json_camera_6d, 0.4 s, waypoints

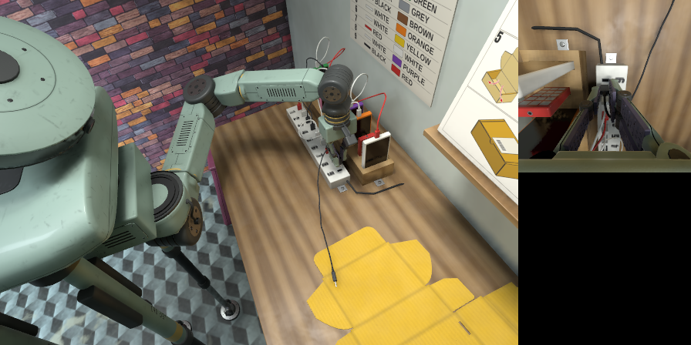R 228 -46 919, 21 63 75, -93 35 -3, 14. Base. Camera 798, -20 -63 -75
{"arm": {"position": [0.228, -0.046, 0.919], "rotation": [0.286, 0.690, -0.665, -0.934, 0.355, -0.034], "gripper": 0.014}, "base": [0.000, 0.000, 0.000]}

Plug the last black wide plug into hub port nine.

{"arm": {"position": [0.227, -0.047, 0.919], "rotation": [0.288, 0.690, -0.664, -0.934, 0.356, -0.035], "gripper": 0.005}, "base": [0.000, 0.000, 0.000]}
